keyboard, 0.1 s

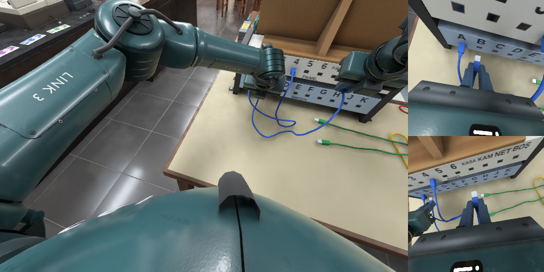R 364 280 378, 20 81 56, 94 1 -34, 13. L 195 388 494, 21 80 56, 94 0 -34, 13. Base. Head 8 52. Camera 466, 0 79 61, 100 0 0

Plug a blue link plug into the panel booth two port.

R> x13 L> f1 x13
